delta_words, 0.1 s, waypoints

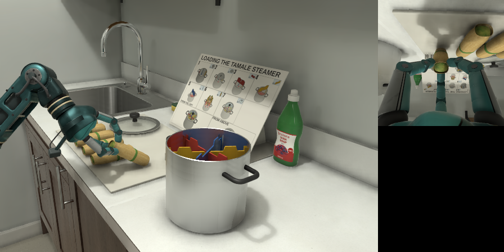R -194 356 806, 60 68 42, -24 -35 90, 25, tips 0 -23 151, 19 11 151, -15 8 150. Camera 449, 1 35 94, 100 -2 0

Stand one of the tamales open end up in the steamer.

R right 66 up 45 away 7 tipnear 27 ccw 26 tipleft 10 close 14t501519491i480481486m511491493
